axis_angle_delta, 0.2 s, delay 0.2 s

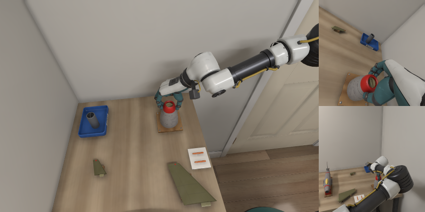R 528 -562 105, 1 0 -100, 94 -34 1, 44, tips 15 16 125, 24 75 125, 6 74 125, -11 44 55, -22 42 50. Base. Camera 615 -106 652, -7 -64 -76, -99 14 -3

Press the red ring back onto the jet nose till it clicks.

position: -0.1 0.0 0.3; rotation: 0.20 0.97 -0.15 0.3; gripper: 3.0; thumb: 0.0 0.8 -0.1; index: -0.1 -0.4 -0.1; middle: 0.0 -0.3 -0.1; ring: 0.0 0.0 0.1; little: 0.1 0.0 0.1
base: 0.0 0.0 0.0
